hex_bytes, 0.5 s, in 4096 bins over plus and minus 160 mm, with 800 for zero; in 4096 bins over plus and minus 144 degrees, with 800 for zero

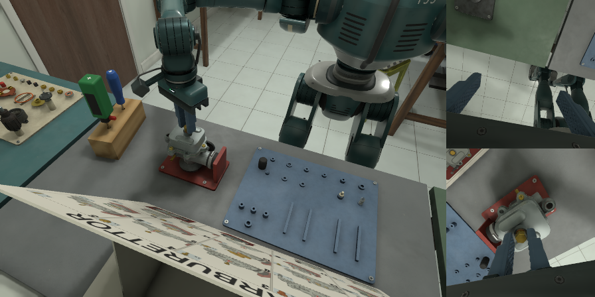R -84 415 465, 0 100 0, -72 0 70, 20. L 642 256 313, 0 100 0, -93 0 37, 110. Base. Camera 563, 0 73 68, 100 0 0

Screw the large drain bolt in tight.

8008008008018007F1FFF800800800800800800000800800800
